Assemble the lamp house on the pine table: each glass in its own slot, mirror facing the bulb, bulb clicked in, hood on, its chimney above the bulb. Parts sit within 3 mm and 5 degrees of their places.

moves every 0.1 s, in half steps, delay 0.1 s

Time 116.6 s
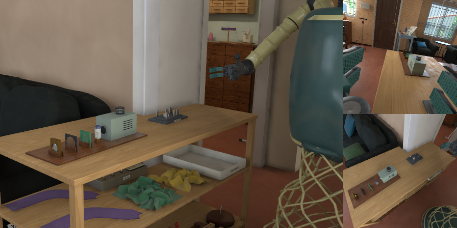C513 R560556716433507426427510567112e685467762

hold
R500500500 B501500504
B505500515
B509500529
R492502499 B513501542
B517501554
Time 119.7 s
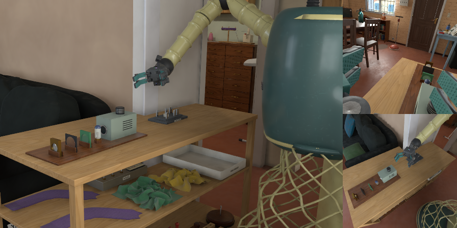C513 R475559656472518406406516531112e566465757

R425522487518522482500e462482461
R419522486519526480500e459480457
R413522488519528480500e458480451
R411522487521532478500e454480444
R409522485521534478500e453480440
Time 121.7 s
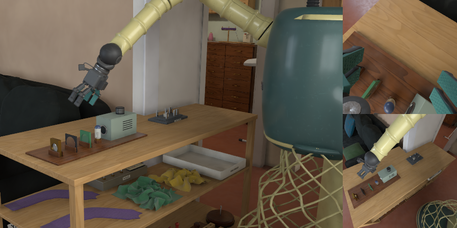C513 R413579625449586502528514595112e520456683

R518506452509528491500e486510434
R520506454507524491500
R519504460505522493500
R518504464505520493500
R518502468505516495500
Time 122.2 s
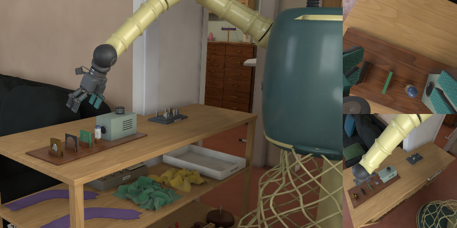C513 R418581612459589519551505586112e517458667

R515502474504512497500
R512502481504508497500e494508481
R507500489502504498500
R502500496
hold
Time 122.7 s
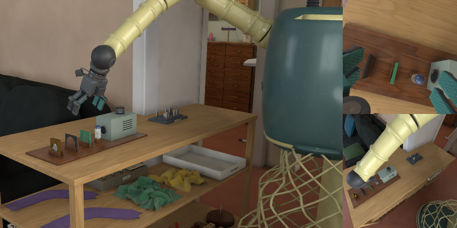C513 R421581607464590525558500582112e515459659

hold
hold
R504514497500500498460
R507528493500502498460
R507536493500500500460
R503536494500500502460
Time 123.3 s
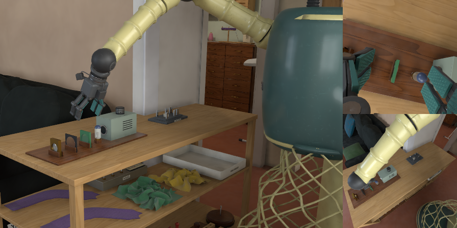C513 R422585606465590525558500581075e514461658

R502536496500500500468
R502540498
R500546498
R500548500
R502544500
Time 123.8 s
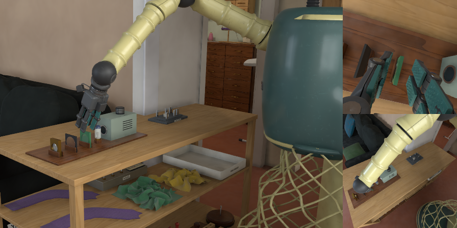C513 R423597605465590525558500581036e511467656

R500536500
R500518500
hold
hold
hold
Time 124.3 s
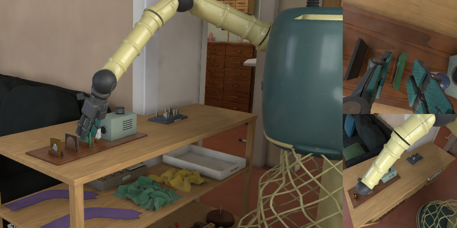C513 R423603606465590525558500581036e509471654

hold
R500500498
R500500498
hold
hold
R500500500500500500464
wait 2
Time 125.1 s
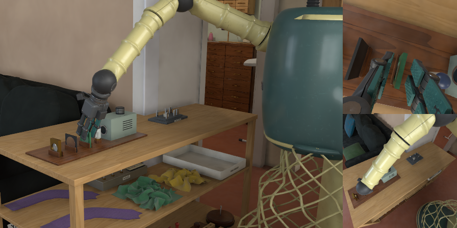C513 R423603605465590525558500581010e509472654

hold
hold
hold
R500486500
R500464500
R504436502
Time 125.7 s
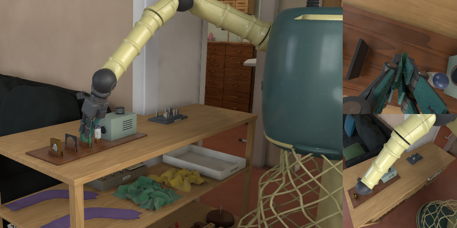C513 R423600605465590525558500581006e510470655

R509412509e528442517
R517404524
R527410542
R537426561
R546440574
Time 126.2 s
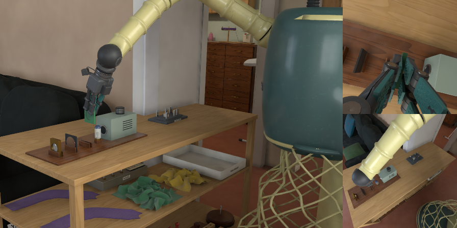C513 R428577614464590525558500582006e520452666

R551456579
R554470585
R556480589
R558488591
R560494592
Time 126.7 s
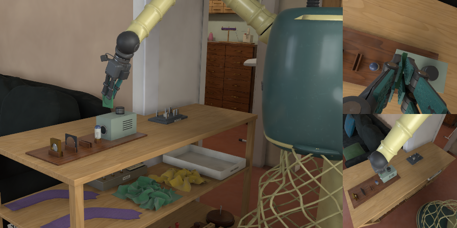C513 R443568638464590525558500582006e533438684

R560500592e547468560
R558504590
R558506590
R558510591
R558512591
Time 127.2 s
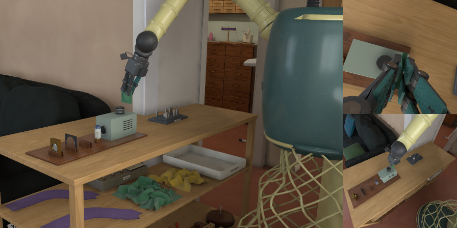C513 R457569660464590525558500582006e544432698

R558514590
R556516587
R556518587
R556518587
R556520587500498498500
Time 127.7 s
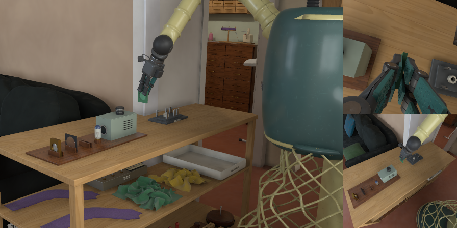C513 R474574688464590525558500582006e560431719

R556520587
R556522587
R556524587
R558526588e555514559
R556524587e558516557
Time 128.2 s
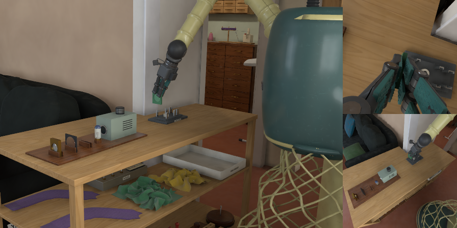C513 R489580712464590525557500582006e575434738

R554524585e560518557
R553522583e560520554
R546520570e553516543
R534514552e541510529
R520506531e524504515
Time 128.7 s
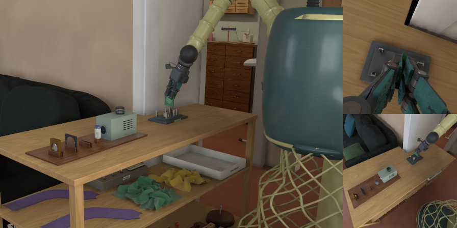C513 R502586733464590524557500582006e590439751

R509500511e510500503
Re500498498
R500500498500500500500
hold
R498504502
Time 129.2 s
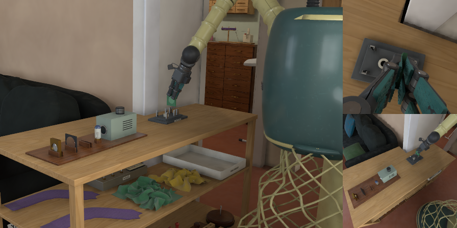C513 R503586734464590525557500582006e592439751

R495514507500498500500
R493522509
R495522505
R500520500
R502520498
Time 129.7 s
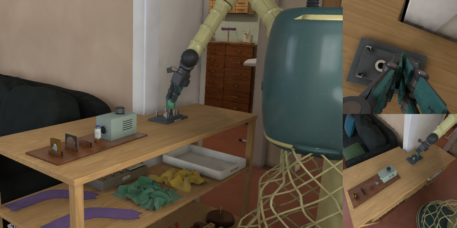C513 R502591736464590524556500583006e590443754

R500524498
R500528498
R500528498500500500500
R500522498
R500512498
